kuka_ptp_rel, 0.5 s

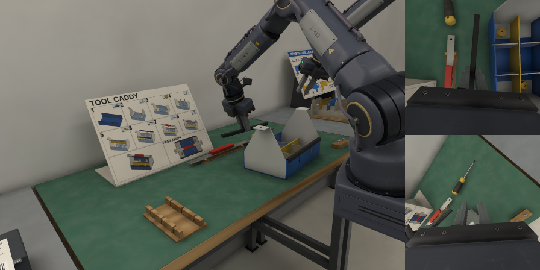R joints -51 17 -52 118 -19 23 -123, 481 -221 1070, 50 -2 -87, -59 -74 -32, 22. L joints -32 58 -38 78 42 57 73, 561 31 962, 1 -39 -92, -100 2 -2, 11. Torso joints 575. Base. Camera -103 781 1253, 74 -60 -30, -65 -76 -6

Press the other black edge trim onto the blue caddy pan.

R: PTP_REL {A1 0.14, A2 0.06, A3 0.11, A4 -0.06, A5 0.10, A6 -0.01, A7 -0.10}
L: PTP_REL {A1 -3.62, A2 -2.33, A3 2.23, A4 11.58, A5 5.28, A6 -9.92, A7 1.60}
L: GRIP(0.0)
